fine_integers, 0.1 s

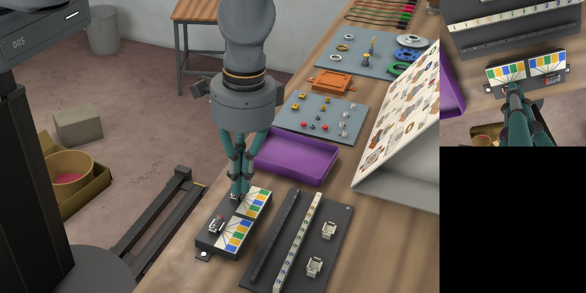R 523 44 852, 1 -3 -100, 50 -87 3, 2. Camera 760 -522 1391, -35 72 -60, 90 43 -1
52288,4387,85159,30024,8040,-40,200

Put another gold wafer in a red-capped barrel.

52156,4434,84959,30018,8056,-45,0
